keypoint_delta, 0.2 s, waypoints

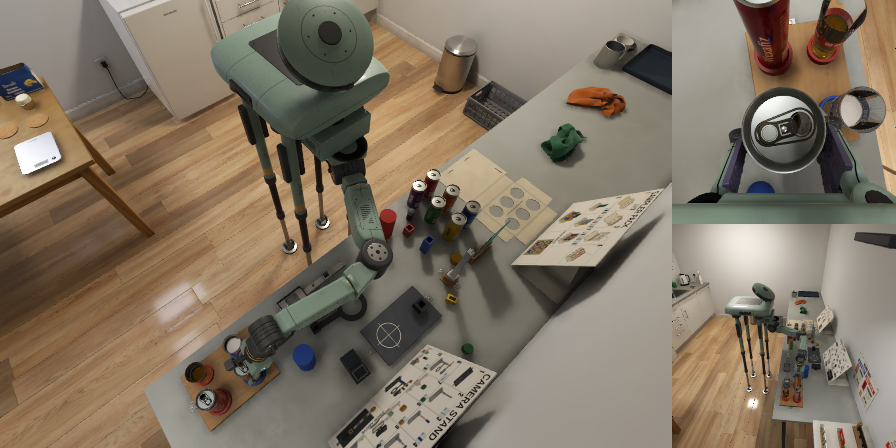R -266 1062 128, -36 91 -21, -50 0 87, 51. Base. Camera 1167, -1 87 50, 100 1 0

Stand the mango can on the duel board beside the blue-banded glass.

R499510501498500504502500496 B500500500
